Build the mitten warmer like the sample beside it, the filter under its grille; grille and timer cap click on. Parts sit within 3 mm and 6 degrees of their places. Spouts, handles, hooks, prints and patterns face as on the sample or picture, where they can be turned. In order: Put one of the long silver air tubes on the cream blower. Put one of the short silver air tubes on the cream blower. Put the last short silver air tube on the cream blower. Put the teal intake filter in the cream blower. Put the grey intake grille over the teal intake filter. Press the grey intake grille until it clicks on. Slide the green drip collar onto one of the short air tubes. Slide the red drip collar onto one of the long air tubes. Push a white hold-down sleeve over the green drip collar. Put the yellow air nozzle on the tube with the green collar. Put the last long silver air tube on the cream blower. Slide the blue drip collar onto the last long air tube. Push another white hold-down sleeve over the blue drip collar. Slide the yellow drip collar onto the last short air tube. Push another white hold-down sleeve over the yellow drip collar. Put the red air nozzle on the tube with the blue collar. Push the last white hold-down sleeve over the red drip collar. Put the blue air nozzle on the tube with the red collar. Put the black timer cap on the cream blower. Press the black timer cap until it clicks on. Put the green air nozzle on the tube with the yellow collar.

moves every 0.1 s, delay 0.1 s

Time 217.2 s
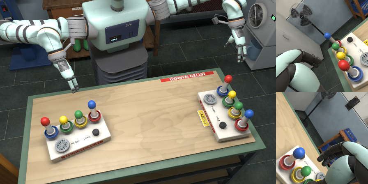C552 R434676397499600498549499413042t512512604i520567605m505566605e359652452 L602674440500600500460500592081t513510603i518411604m503410605e598649534

hold
hold
hold
hold
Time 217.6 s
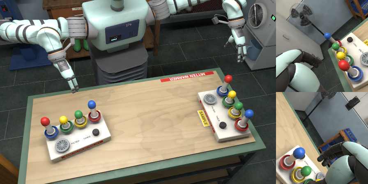C552 R433676397499600498549499413042t512512604i520567605m505566605e359652452 L602674441500600500460500592081t513510603i518411604m503410605e598649534

hold
hold
hold
hold
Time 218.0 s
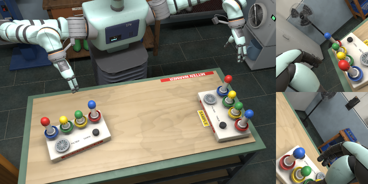C552 R434676397499600498549499413042t512512604i520567605m505566605e359652452 L602674441500600500460500592081t513510603i518411604m503410605e598649534

done
